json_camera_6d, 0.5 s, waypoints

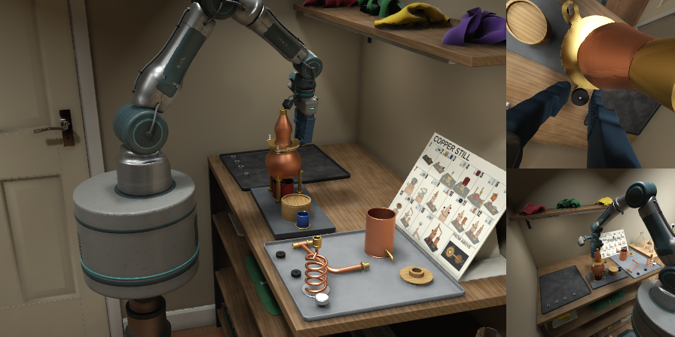R 156 -111 1944, -5 85 52, -38 -50 78, 34. Base. Camera 825, -2 -93 -36
{"arm": {"position": [0.156, -0.111, 1.944], "rotation": [-0.924, 0.156, -0.349, -0.379, -0.496, 0.781], "gripper": 0.034}, "base": [0.000, 0.000, 0.000]}

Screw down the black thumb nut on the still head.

{"arm": {"position": [0.149, -0.108, 1.938], "rotation": [-0.510, 0.321, -0.798, -0.848, -0.342, 0.404], "gripper": 0.034}, "base": [0.000, 0.000, 0.000]}
